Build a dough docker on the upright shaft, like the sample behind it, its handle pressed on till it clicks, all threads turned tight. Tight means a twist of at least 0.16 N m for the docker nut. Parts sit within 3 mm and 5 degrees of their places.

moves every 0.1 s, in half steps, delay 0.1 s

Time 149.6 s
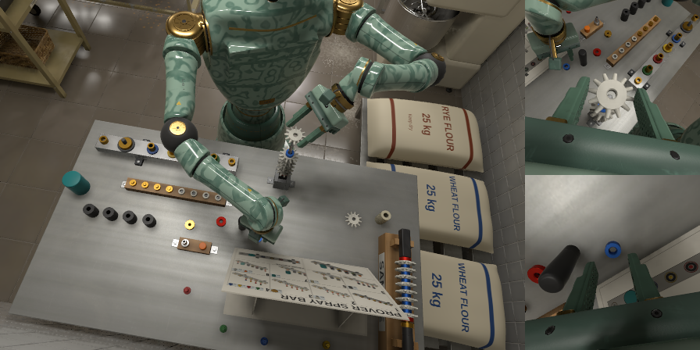C565 R515740311500600500587500451038e460677357 L533676361436571471459500591055e626665411

R501514502 L501508502
R501530502 L501518502
R501538502 L501526502
R500538500 L500534500
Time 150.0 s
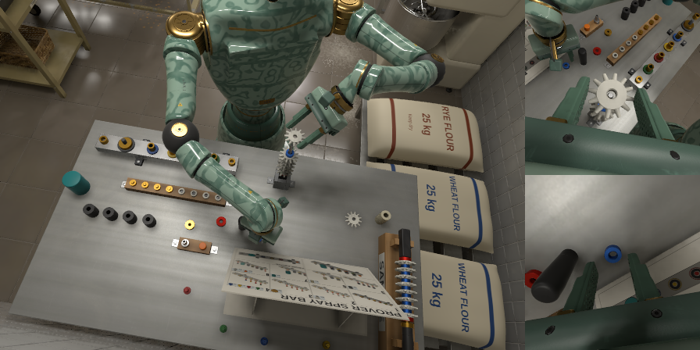C565 R516744311500600500587500451038e461679358 L533678361436571471459500591055e626666411

R500534500 L500556500
R501526502 L501572502
R501514502 L501566502
L501548502
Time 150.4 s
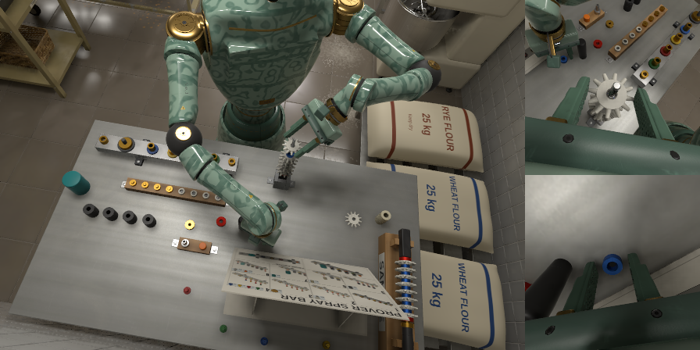C565 R516752311500600500587500451038e462683358 L533692361435571471459500591055e627673412

L499524503
L500506500
L500500500
hold
R498498501500500500462 L501498502500500500515
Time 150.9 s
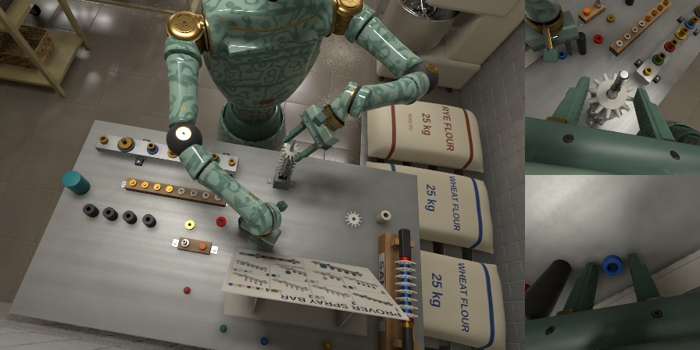C565 R516752311500600500587500451038e462683358 L533697361435571471459500591055e628677413

L501498502
hold
R501498502
R501496502 L501498502
